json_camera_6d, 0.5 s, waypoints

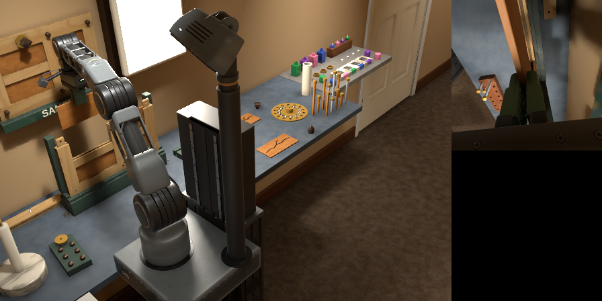R -484 -169 1617, 5 83 55, -71 -36 61, 5. Base. Camera 1964, -5 -83 -56
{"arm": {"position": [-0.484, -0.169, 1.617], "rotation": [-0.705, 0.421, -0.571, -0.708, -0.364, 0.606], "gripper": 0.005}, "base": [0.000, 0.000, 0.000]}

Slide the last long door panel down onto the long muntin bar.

{"arm": {"position": [-0.493, -0.166, 1.634], "rotation": [-0.711, 0.413, -0.569, -0.702, -0.373, 0.607], "gripper": 0.000}, "base": [0.000, 0.000, 0.000]}
